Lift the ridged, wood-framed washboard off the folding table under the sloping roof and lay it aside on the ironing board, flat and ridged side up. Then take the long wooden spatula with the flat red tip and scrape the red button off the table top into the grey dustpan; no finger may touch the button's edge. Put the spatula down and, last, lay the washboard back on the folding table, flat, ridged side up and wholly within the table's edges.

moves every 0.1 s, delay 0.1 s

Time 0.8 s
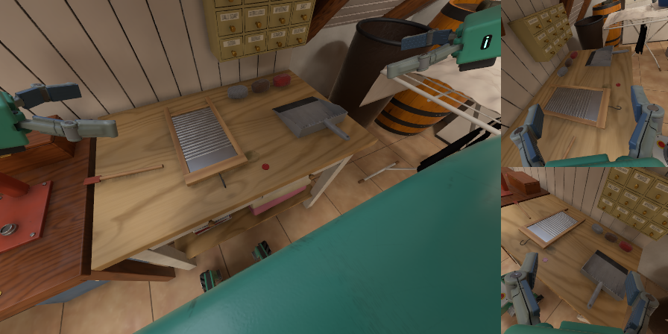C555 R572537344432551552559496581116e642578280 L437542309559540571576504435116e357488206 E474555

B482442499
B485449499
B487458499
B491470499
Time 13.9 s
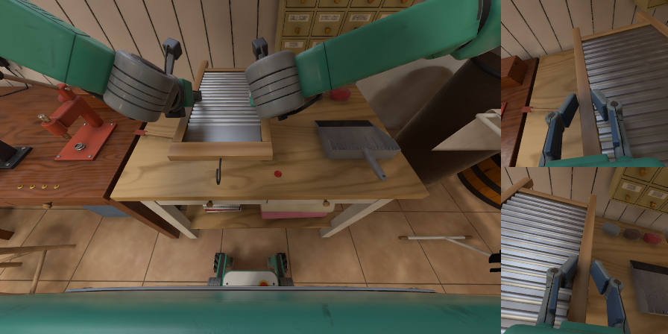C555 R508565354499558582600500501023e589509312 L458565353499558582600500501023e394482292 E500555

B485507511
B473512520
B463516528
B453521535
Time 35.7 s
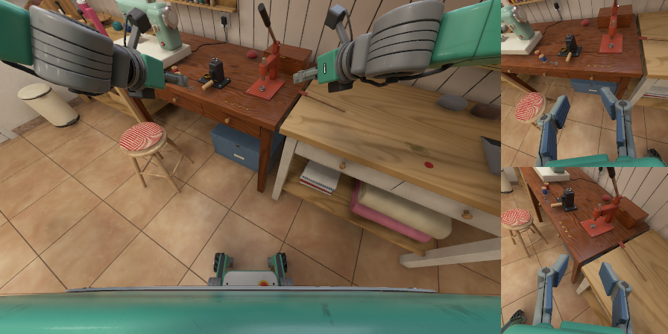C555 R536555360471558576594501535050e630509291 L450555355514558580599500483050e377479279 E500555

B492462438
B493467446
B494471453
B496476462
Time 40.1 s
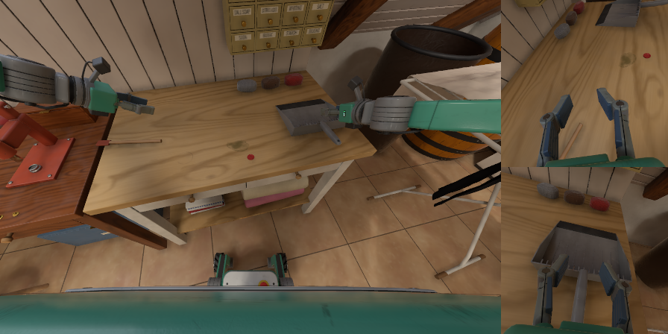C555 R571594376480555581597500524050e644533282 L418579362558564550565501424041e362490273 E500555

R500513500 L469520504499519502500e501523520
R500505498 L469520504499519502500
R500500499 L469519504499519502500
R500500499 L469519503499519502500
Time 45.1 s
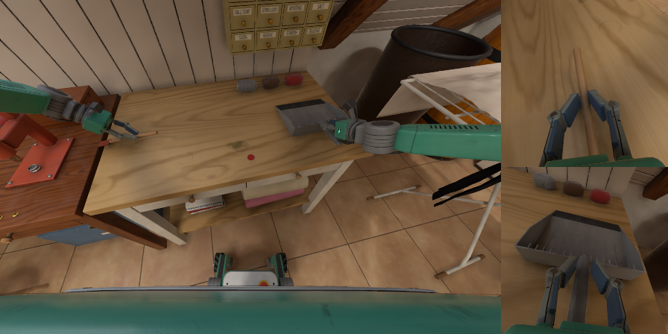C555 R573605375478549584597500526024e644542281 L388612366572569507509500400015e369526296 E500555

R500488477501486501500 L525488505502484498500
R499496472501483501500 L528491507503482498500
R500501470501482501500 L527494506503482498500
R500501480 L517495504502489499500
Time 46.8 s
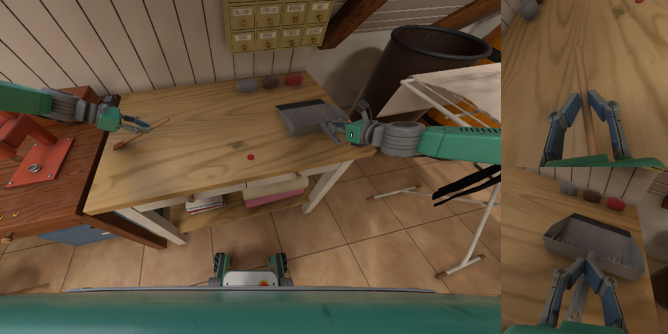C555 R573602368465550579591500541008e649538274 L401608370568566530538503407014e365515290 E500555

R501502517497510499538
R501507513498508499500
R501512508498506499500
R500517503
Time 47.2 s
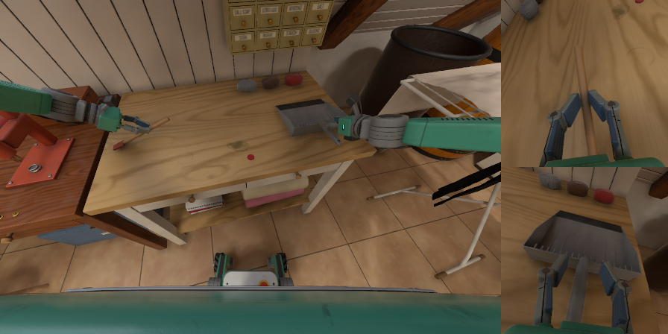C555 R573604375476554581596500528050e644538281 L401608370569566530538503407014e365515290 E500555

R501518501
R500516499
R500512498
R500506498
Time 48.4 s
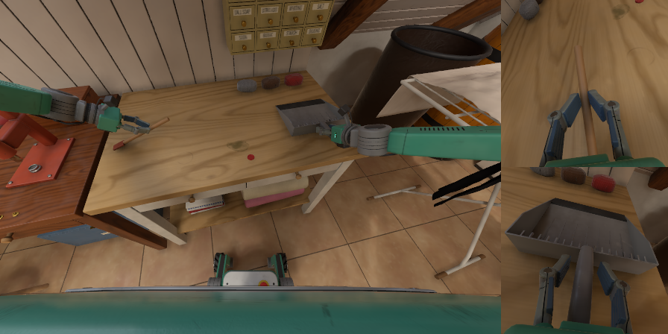C555 R573614376480555581597500524034e642543284 L401608370569566530538503407014e365515290 E500555

R501498499500500500477
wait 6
R500498499
hold
hold
R500494499502500500500 L504498500501498500500
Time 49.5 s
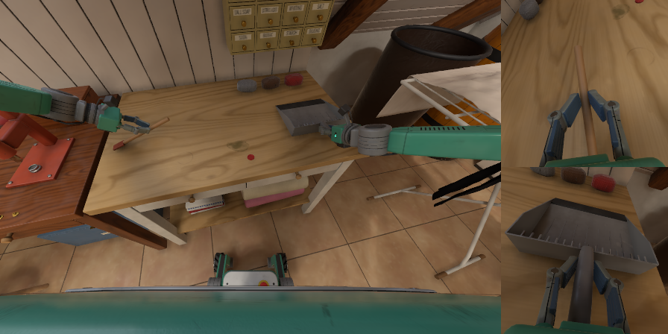C555 R573614376480555581597500525022e642543284 L401608370569566530538503407014e365515290 E500555

R500488499503500501500 L508497501501495500500
R500478499505499501500 L514496502501491499500
R500472498506499502500 L519494504502488498500
R500472492505496502500 L522494505502486498500
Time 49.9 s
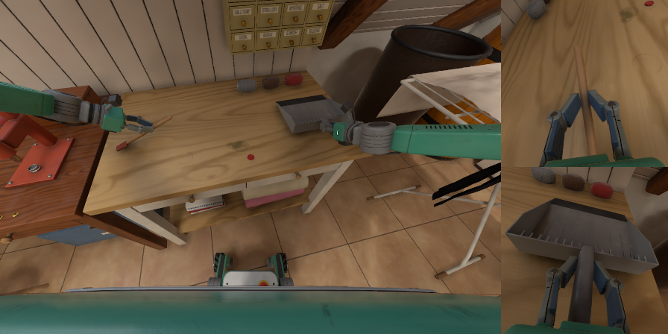C555 R573608376478552583597500525022e643542283 L405607371566565537546504411014e364514288 E500555

R500477485504492501500 L523495505502485499500
R500486477503487501500 L524495505502484499500
R500495471502483501500 L524494505503484499500
R500499468502481501500 L523494505503484498500
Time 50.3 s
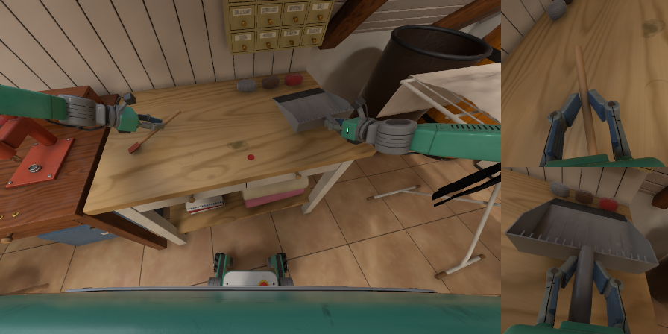C555 R573602369466548581592500539022e648539276 L415606374558563552564505423014e362514286 E500555

R499500468502481501500 L523495505502485498500
R498501467502482501500 L523496505502485498500
R499501468501481501500 L523495505503485499500
R499501467501481501500 L521494505503484499500
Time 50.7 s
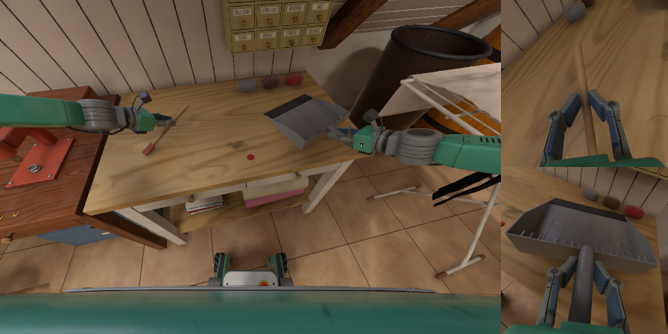C555 R572602356445546569578500562022e654539265 L424605376546560565579506439014e357524284 E500555

R499499467502481501500 L521494506503484498500
R499500467502481501500 L522494506503484498500
R500500467501481501500 L523495505503484498500
R499500467501482501500 L523495505503484498500
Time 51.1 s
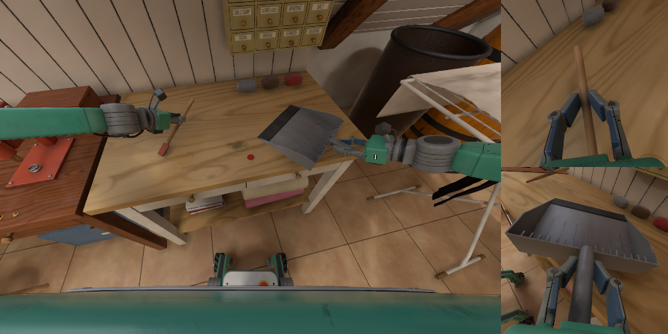C555 R572604342427545551557500582022e657537257 L433603379531557576591506459014e357539285 E500555

R499501467501482502500 L523495505503485498500
R499501467501481502500 L523494506503485499500
R500501467500481502500 L523495506502484499500
R499500467500481501500 L523495505502484499500
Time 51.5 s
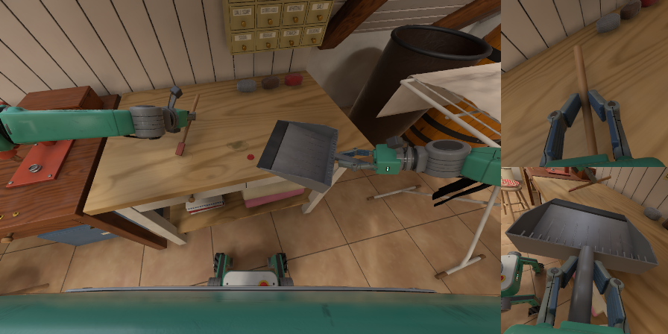C555 R572605329415544530533500594022e659537253 L443601382515553583598505480014e365545293 E500555

R499500466500481501500 L522495504502484498500
R499500467501481501500 L522494505503485498500
R498500467500481501500 L522495505503485499500
R498501467500481501500 L522495505502485499500
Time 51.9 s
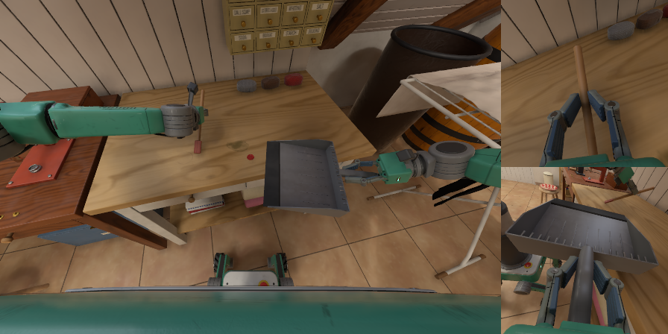C555 R572606316410544506506499600022e659537252 L452600384497551586600502502014e378549302 E500555

R497502467500482501500 L521495504502485499500
R494506471500484501500 L516496503502488499500
R488512477500487501500 L511497502502491499500
R479521486500492501500e490508527 L505497501501495499500
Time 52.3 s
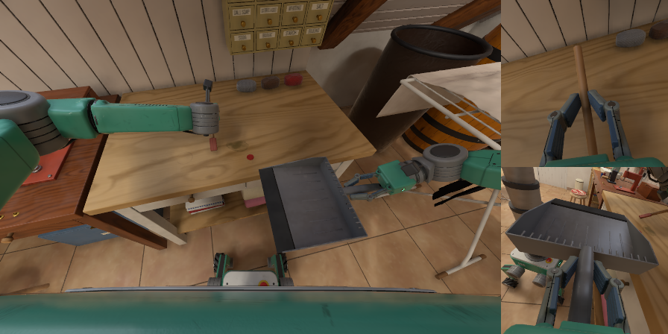C555 R570608303411543484481499598022e658536254 L460599386481549585598501521014e392552309 E500555

R473528492e487514531 L502498499
R470532496499499501500e485517533
R471532497e483521532 L499499499
R476526499500500500500
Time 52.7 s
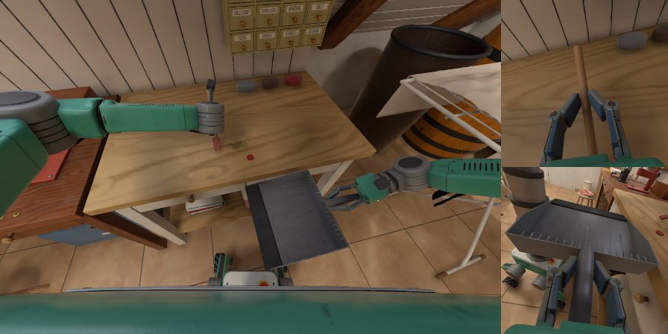C555 R559621300412543478476500597022e653541265 L461598387479548585597500524014e395552310 E500555

R482519499
R490509499
R496502499
hold
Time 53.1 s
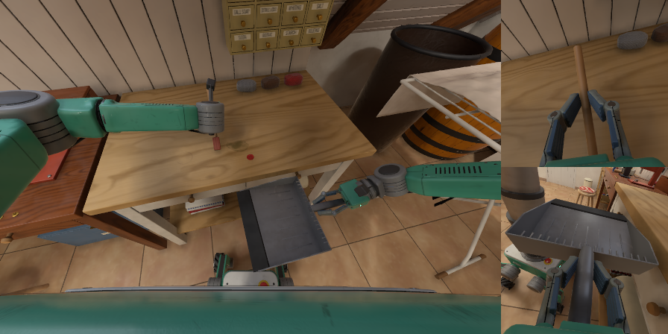C555 R553628300413543479476500597022e649546273 L461598387479548585597500524014e395552310 E500555

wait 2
R499498499500500502500
L498499499
L497499499
hold
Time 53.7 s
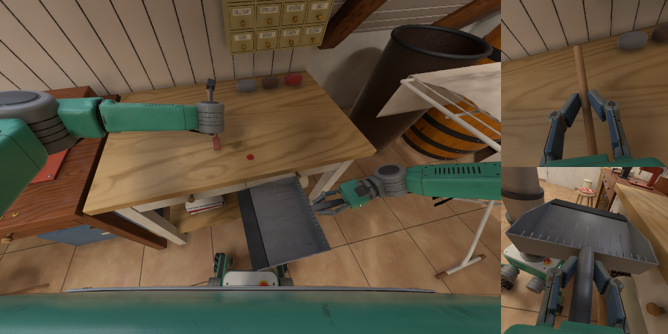C555 R553628300412543479476500597022e649546273 L461598387479548585597500524014e395552310 E500555

hold
hold
R496498500499500501500 L506500501498500499500
R491500502 L514502503496500499500
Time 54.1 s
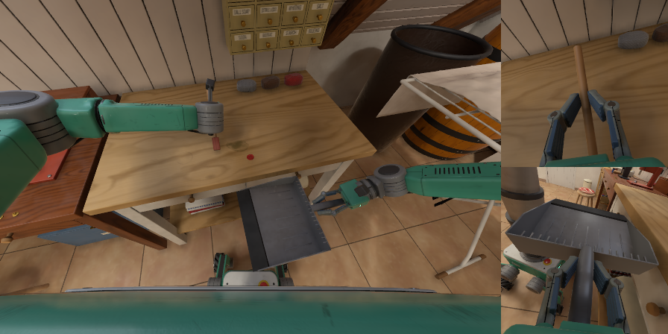C555 R553628300412543479476499597022e649546273 L461598387479548585597500524014e395552310 E500555

R485502504 L525505507494499498500
R482503506 L535507510492499498500
R483502507 L541508511490499497500
R487501506500500502500 L542508511490500497500
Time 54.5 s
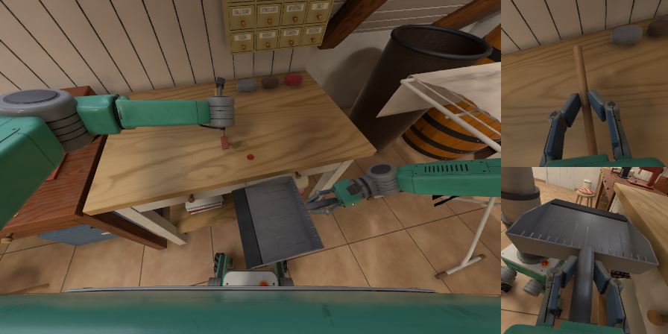C555 R548630302412542478476500597022e646548277 L470601390479556580597500525014e405553313 E500555

R493499505 L536509509491500497500
R497499503 L528510505493500497500
R499498502 L516512501496500498500
L507513497
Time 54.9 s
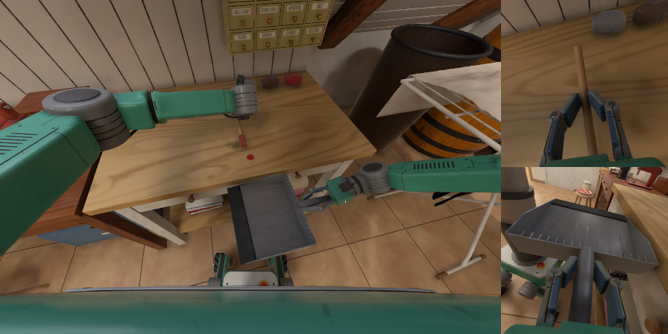C555 R545631304412541478476500597022e643550280 L485606394481566572597500526014e422554315 E500555

L502511492
L501508486
L503504481
L504501477
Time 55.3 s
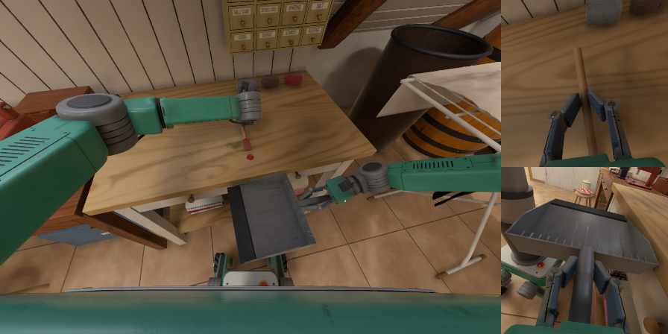C555 R545631305412542478476500597022e643550280 L488611391482568571597499525014e423557315 E500555

L505499474e498506498
L505499473e499507498
L506499473
L506498474
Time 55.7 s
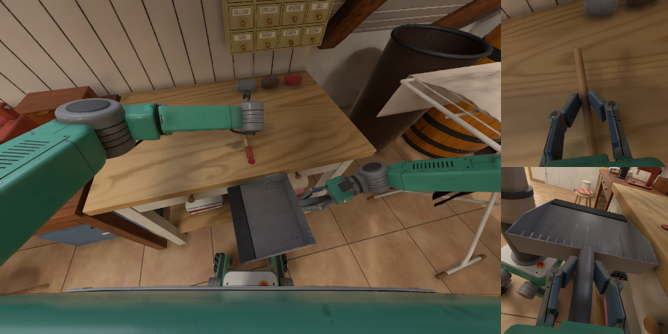C555 R545631305412542478476500597022e643550280 L490612381482567572597499525014e421559314 E500555

L505498474
L505498474
L505498474
L506497475
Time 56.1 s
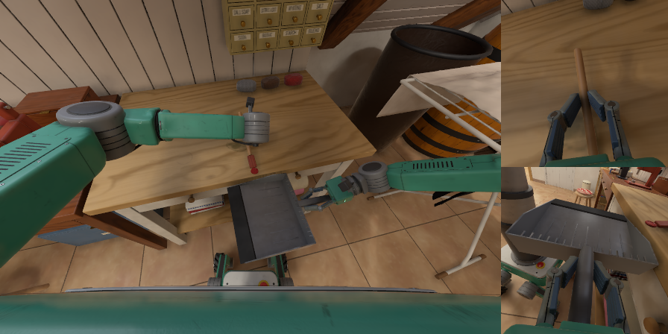C555 R545631305412542478476500597022e643550280 L493612371482567572597499525014e421560314 E500555

L504493479
L503487485
L501481493
L499479499
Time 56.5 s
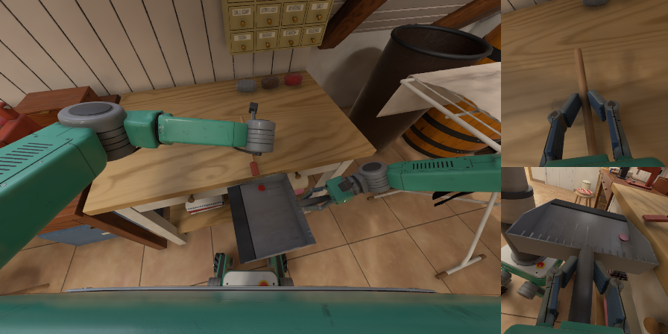C555 R545631305412542478476500597022e643550280 L495608362482567572597499525014e421559314 E500555

L498483501
L498490501
hold
L499497500
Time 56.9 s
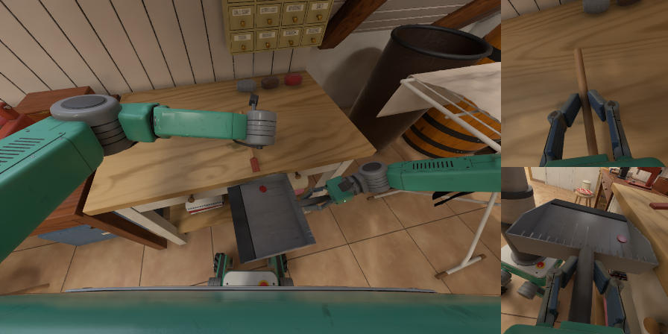C555 R545631305412542478476500597022e643550280 L495603363482568571597500525014e421557315 E500555

hold
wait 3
R498498499
hold
hold
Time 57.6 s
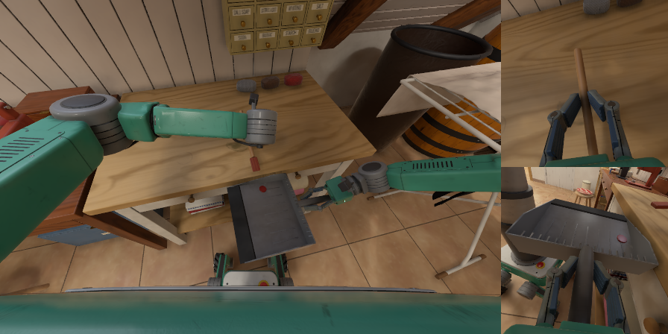C555 R544631305412542478476500597022e643550280 L495603363481567571597500525014e421557315 E500555

hold
R501497498 L492497499
R503497497 L482494500
R506496495 L467491501
R509495494 L457489501
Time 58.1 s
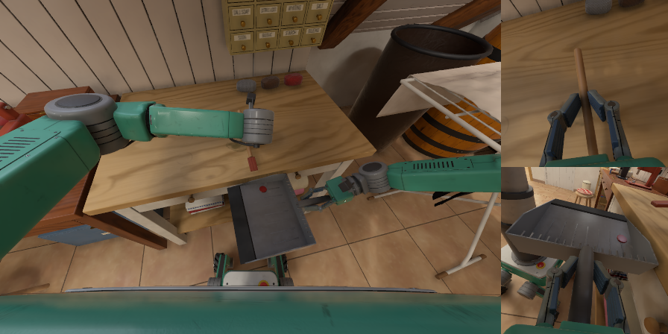C555 R545631304412541478476500597022e643550280 L492602363481567572597500525014e418556315 E500555

R511495493 L449491499499501500500
R511495492 L446494497499502500500
R512493492 L445499495499504500500e446498482
R514490493 L445503494500505500500
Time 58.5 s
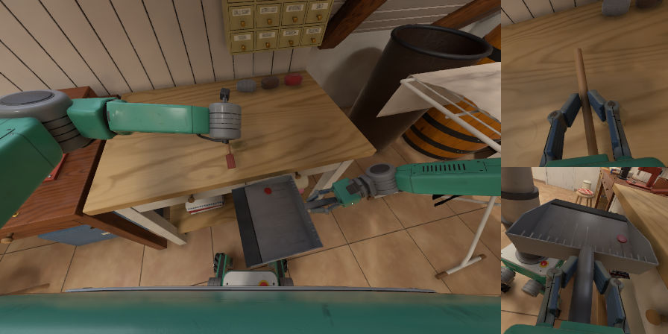C555 R550630302412542478476500597022e646548276 L473599363483568571597499524014e398553311 E500555

R519483495 L445507493500505500500
R524474497 L445507492500506500500
R530464499e517483470 L445508491499506500500
R532460501e518482465 L445507491499506500500
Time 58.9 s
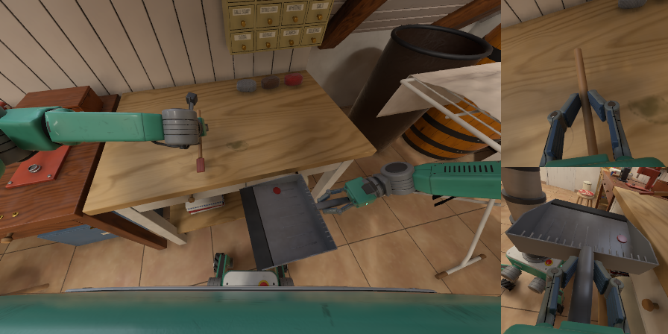C555 R558623300412542479476500597022e651543269 L450602361488568572599500516014e375551300 E500555

R529462506499503501500e515486467 L446507491499506500500
R522469512499507501500e511492472 L446507492499506500500
R513479520500512501500e506497483 L445508492499506500500
R506487526500515500500e503498491 L446509492500506500500
